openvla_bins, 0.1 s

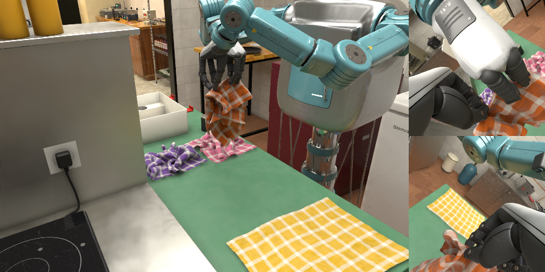R 88 -165 924, 3 90 44, 44 38 -81, 0, tips 16 36 124, 23 49 125, 4 47 125. L 26 -145 885, 2 90 43, 63 32 -71, 0, tips 14 -42 124, 22 -47 125, 4 -51 125. Base. Camera 601, -3 -90 -44

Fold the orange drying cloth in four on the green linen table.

128 130 131 128 128 128 0 128 128 128 128 128 128 128 128 128 128 130 131 128 128 128 0 128 128 128 128 128 128 128 128 128 128 128 128
